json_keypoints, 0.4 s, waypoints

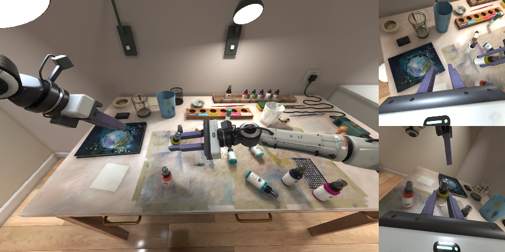R 459 46 103, 14 95 -28, 97 -8 22, 32. L 481 236 172, 47 -24 -85, -26 -96 13, 40. Base. Head -2 42. Camera 154 -3 460, 74 -2 -67, -3 -100 0
{"right": {"points": [442.1, -68.2, 136.8, 433.5, 47.8, 97.5, 483.9, 43.8, 108.9]}, "left": {"points": [424.9, 265.3, 274.2, 473.5, 207.4, 176.3, 489.4, 265.1, 168.6]}, "base": [0.0, 0.0, 0.000], "head": [-0.034, 0.732]}

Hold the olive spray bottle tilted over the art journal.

{"right": {"points": [457.2, 28.9, 148.0, 481.5, 142.1, 109.6, 521.5, 129.8, 124.1]}, "left": {"points": [424.6, 265.9, 273.8, 473.2, 207.8, 176.0, 489.1, 265.4, 168.3]}, "base": [-0.1, 0.0, 0.000], "head": [-0.032, 0.731]}
